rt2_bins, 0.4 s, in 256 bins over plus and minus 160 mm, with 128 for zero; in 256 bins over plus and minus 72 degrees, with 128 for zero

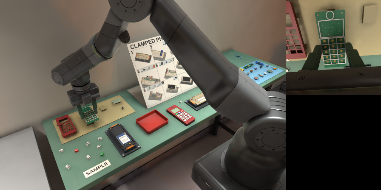R 581 315 54, 0 0 -100, 2 -100 0, 48. Base. Camera -87 442 594, 70 -41 -58, -53 -85 -4

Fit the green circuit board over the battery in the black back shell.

0 56 99 133 128 128 128 155 128 128 128
